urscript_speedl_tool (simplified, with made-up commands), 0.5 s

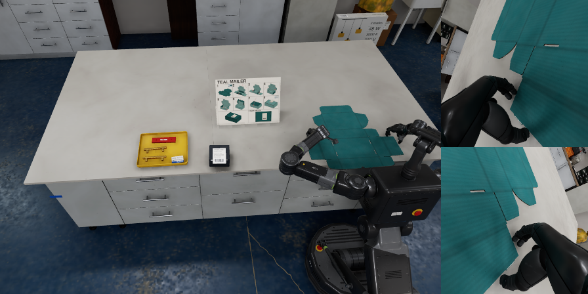R 1108 1446 1306, 26 96 8, -51 7 86, 67, tips 15 6 124, 23 90 125, 6 87 125, -10 41 66, -21 39 59. L 567 1447 1267, -27 96 4, -37 -7 -93, 68, tips 15 -6 124, 23 -90 125, 6 -87 125, -10 -40 66, -22 -39 60. Base. Camera 1466, 0 76 65, 100 0 0

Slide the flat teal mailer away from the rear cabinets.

right: speedl(in_tool([-0.021, 0.110, -0.045, -0.04, -0.16, -0.07]), a=5)
right: rq_move(81)
right: set_thumb([0.000, 0.000, 0.000])
right: set_index([-0.002, 0.002, 0.001])
right: set_middle([0.000, 0.000, 0.000])
right: set_ring([0.000, 0.000, 0.000])
right: set_little([0.000, 0.000, 0.000])
left: speedl(in_tool([0.134, -0.004, -0.081, 0.06, 0.13, 0.03]), a=5)
left: rq_move(70)
left: set_thumb([0.000, 0.002, 0.000])
left: set_index([0.000, -0.006, 0.001])
left: set_middle([0.000, -0.002, 0.000])
left: set_ring([0.000, 0.000, 0.000])
left: set_little([0.000, 0.000, 0.000])
set_base([0.000, 0.000, 0.000])
